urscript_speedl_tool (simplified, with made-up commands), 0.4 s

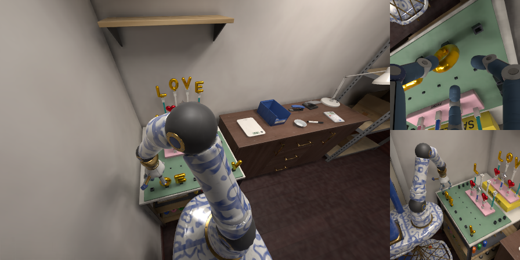R -190 664 309, -1 100 6, -70 -5 71, 52, tips 0 -34 147, 29 17 147, -30 17 147. Base. Head -14 45. Camera 813, 0 71 71, 100 0 0

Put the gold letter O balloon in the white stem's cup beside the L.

speedl(in_tool([0.001, -0.001, 0.018, 0.00, 0.00, 0.01]), a=5)
rq_move(178)
set_thumb([0.000, 0.014, 0.000])
set_index([-0.015, -0.009, 0.001])
set_middle([0.008, -0.004, 0.000])
set_base([0.000, 0.000, 0.000])
set_head([0.00, 0.00])
